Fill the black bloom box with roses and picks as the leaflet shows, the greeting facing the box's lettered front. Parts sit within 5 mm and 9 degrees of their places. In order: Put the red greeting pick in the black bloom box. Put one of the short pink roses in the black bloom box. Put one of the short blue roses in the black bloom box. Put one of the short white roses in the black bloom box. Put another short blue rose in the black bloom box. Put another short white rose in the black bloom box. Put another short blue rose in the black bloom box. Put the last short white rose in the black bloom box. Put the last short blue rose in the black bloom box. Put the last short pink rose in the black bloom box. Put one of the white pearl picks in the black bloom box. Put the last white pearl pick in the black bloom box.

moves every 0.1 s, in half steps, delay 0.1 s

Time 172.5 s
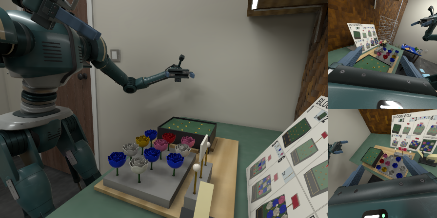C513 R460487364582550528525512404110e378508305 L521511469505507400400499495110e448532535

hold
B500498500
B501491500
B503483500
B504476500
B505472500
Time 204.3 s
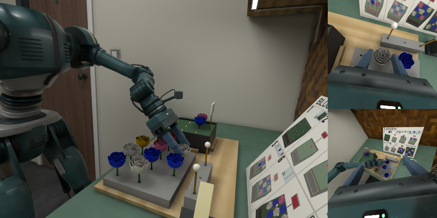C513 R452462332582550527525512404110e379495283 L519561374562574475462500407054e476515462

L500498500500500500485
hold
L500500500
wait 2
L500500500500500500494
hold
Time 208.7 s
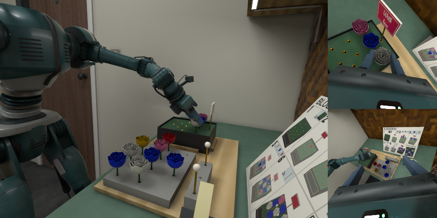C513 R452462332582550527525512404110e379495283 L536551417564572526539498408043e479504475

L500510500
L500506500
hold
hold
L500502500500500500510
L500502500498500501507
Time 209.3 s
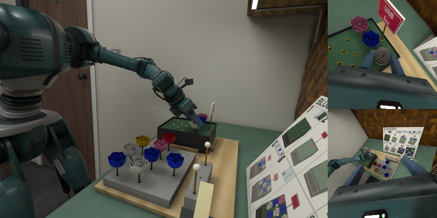C513 R452462332582550527525512404110e379495283 L536553417564572526539498408043e479505475

hold
L500500500500500500500
L499496498
L495482496
L488468491
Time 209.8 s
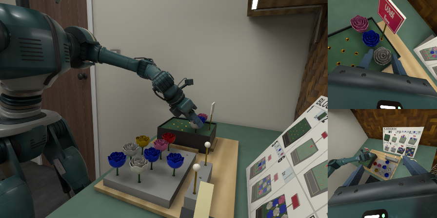C513 R452462332582550527525512404110e379495283 L536553417564573526539498408050e479505475

L480466477500504500500
L474472457500510500500
L472486442501520502500
L470502430501528502504
L465510421501532502500e501498465
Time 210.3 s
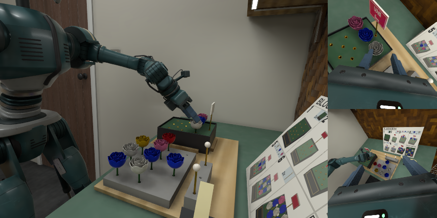C513 R452462332582550527525512404110e379495283 L530546408565573520531498405050e480503471

L464512415501532502500
L464510410500532500500
L462512411500532500500
L462512411501532502500
L462512411501532502500
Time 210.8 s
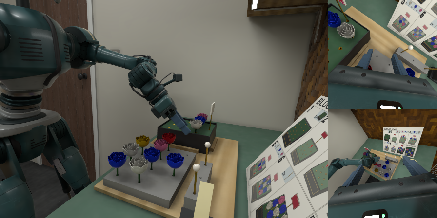C513 R452462332582550527525512404110e379495283 L520549384568573500501500400054e479504459

L463510413498530501500
L465510421498528501500
L473508439500522500500
L482504460500516500500
L493500479
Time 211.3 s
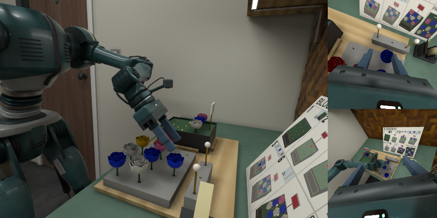C513 R452462332582550527525512404110e379495283 L511552362565574483474500403054e476505447

hold
L500500500
hold
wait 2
L504512495
L508524493
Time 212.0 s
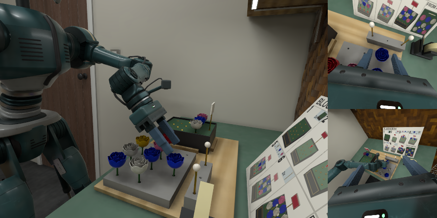C513 R452462332582550527525512404110e379495283 L510552360564574481471500404054e476505445

L508530493
L509528495
L505522497
L503516498
L502512499
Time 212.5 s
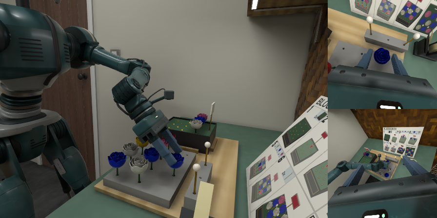C513 R452462332582550527525512404110e379495283 L512559358564574481471500404054e474509443

L503508501
hold
hold
L500500500498500501485
hold
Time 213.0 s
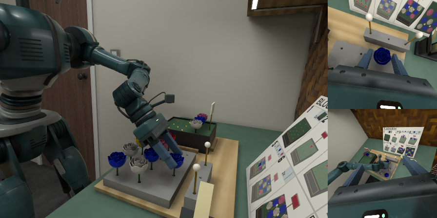C513 R452462332582550527525512404110e379495283 L513561358564574481471500404054e474509443

hold
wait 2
L500500500500500500494
hold
hold
L500480500
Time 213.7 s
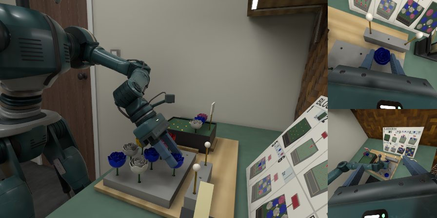C513 R452462332582550527525512404110e379495283 L513561358564574480471499404043e474510443

L500456500
L501428502e514458504
L503412505
L507416526502498499500
L514432549502492499500
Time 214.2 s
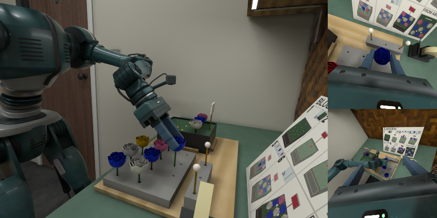C513 R452462332582550527525512404110e379495283 L513546358564574480471499404043e477502445

L518456570499484498500
L521476582499478498500
L524482592500478500500
L524482596498478501500
L523484599498478501500
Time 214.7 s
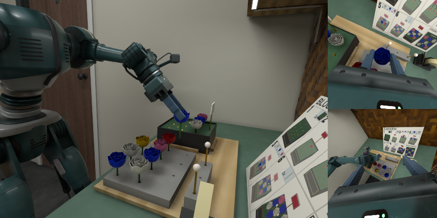C513 R452462332582550527525512404110e379495283 L518534378567573489485499401043e481497460

L523484599500478500500
L524482596499478498500
L524482596499478498500
L525482598500478500500e491482567
L525482598500478500500
